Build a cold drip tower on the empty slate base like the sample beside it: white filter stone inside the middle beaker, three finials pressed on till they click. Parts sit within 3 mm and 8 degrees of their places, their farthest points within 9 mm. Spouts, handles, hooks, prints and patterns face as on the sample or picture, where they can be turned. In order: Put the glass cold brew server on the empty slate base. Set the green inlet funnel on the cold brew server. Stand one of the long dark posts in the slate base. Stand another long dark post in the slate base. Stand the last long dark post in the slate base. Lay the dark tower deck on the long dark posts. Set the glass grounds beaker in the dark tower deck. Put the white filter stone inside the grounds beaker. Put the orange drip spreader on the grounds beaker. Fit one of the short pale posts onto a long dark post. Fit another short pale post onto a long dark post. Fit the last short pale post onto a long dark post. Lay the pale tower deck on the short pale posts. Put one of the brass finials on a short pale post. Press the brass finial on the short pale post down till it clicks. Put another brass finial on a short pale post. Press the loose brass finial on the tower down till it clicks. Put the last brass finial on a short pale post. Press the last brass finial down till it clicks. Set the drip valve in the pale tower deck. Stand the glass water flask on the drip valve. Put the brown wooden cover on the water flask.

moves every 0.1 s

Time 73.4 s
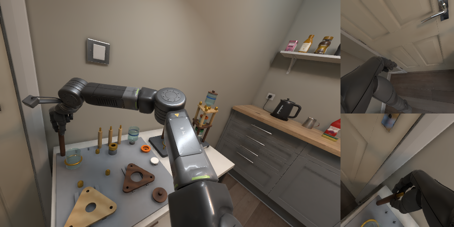C522 R408587364499600500416499554011t516532625i521560626m504557627r490540566l478539559e508531347 L390526251500600500592500461096t515512623i521394624m504394625r487393622l472396602e413530182 E432517

R500491499t499508498
R502482499t499507498i500496499
R510475501
R520474505
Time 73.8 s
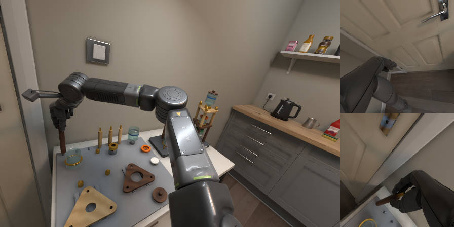C522 R409582365499600500416499554011t516533625i521559627m504558627r490540566l478539559e510529347 L390526251500600500592500461096t515512623i521394624m504394625r487393622l472396602e413530182 E432517

R534477511
R545481514500500501500
R551486517
R552488517
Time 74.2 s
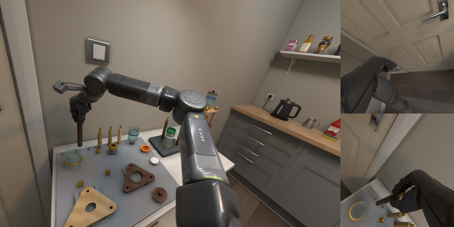C522 R426574371498600501416498554011t516533625i521559627m504558627r490540566l478539559e527531351 L390526251500600500592500461096t515512623i521394624m504394625r487393622l472396602e413530182 E432517

R551490517500500500500
R551491516
R552493517500500500500
R551493517
